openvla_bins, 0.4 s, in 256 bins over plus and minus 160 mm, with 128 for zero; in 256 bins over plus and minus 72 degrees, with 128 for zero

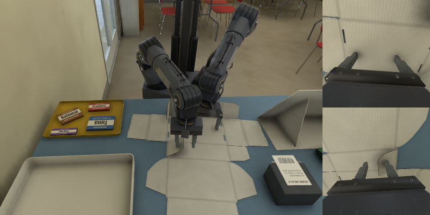R 92 140 807, 4 77 63, -100 -1 7, 50. L 185 83 929, -1 79 61, -100 -6 5, 109. Base. Camera 665, 1 -77 -63

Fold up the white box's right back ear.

134 143 140 128 128 128 116 128 128 128 128 128 128 254 128 128 128
